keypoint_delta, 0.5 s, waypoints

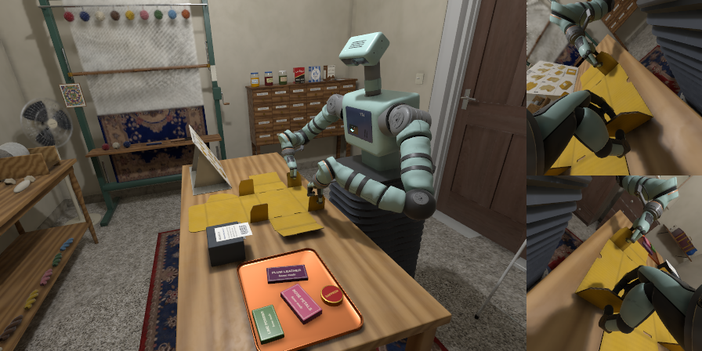R 115 531 1192, 0 100 0, 5 0 -100, 12, tips 14 20 91, 16 50 91, 5 39 56. L 177 532 956, 0 100 0, 45 0 -89, 12, tips 14 -20 91, 16 -50 91, 5 -39 56. Base. Camera 576, -2 39 92, 100 6 0

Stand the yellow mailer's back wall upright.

R500480501500500506501500493t500497499i498512500m500498505 L501471500502501495497501505t500502500i497489500m500502506 B500500500
